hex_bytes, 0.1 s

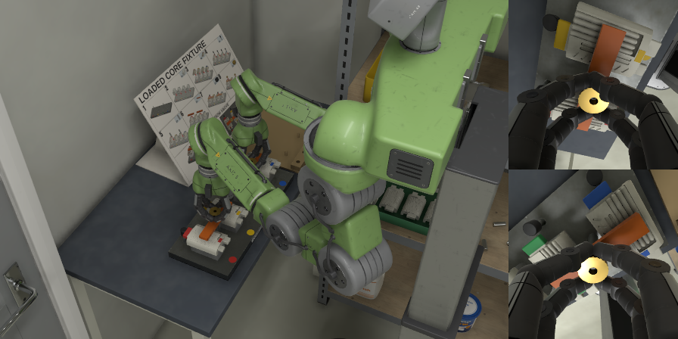R -31 1243 1289, 0 100 -1, 87 0 49, 0, tips 19 -6 145, 18 7 145, -18 7 145, -18 -8 145. L -122 1243 1110, 0 100 0, 99 0 -17, 0, tips 20 0 144, 18 -7 145, -18 -5 146, -18 6 145. Base. Camera 1355, -1 70 71, 100 2 0

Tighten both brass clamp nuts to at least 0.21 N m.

7FF7FE7F68067FDA82FFF8008008008008008008008008008007F680C8008008007F87EEA7EFFF800800800800800800800800800800800800800800800
